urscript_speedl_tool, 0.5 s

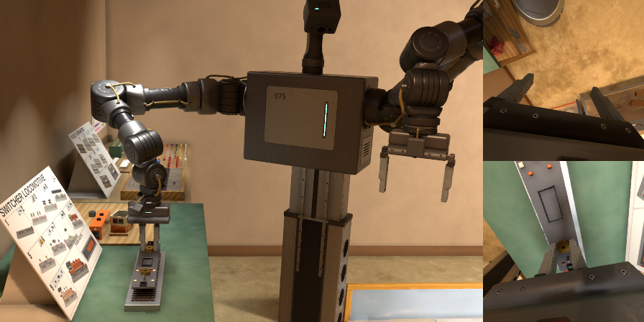R -236 533 1315, 1 100 0, -100 1 -6, 24. L 361 255 981, 0 100 0, 89 0 -45, 110. Base. Camera 605, 1 21 98, 100 -4 0

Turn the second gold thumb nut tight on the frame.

speedl(in_tool([0.000, -0.001, 0.000, 0.00, 0.00, 2.17]), a=5) # right
rq_move(220) # right
speedl(in_tool([0.000, 0.000, 0.000, 0.00, 0.00, 0.00]), a=5) # left
rq_move(0) # left
set_base([0.000, 0.000, 0.000])
